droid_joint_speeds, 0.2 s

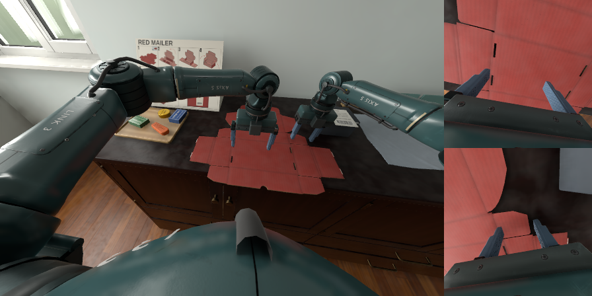R joints 86 34 -87 65 -90 88 -149, 585 -234 21, 0 6 -100, 1 -100 -6, 62. L joints 95 6 -96 76 -84 86 -110, 483 -32 50, 0 0 -100, 0 -100 0, 110. Torso joints 377. Base. Head 9 46. Camera 110 12 406, 69 10 -72, 15 -99 0

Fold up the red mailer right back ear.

[-0.06, -0.04, -0.02, -0.07, -0.02, -0.06, -0.03, 0.44, -0.20, -0.05, -0.12, -0.09, -0.14, -0.17, -0.02, 0.00, 0.000, 0.000, 0.000, 0.00, 0.00, 0.00]
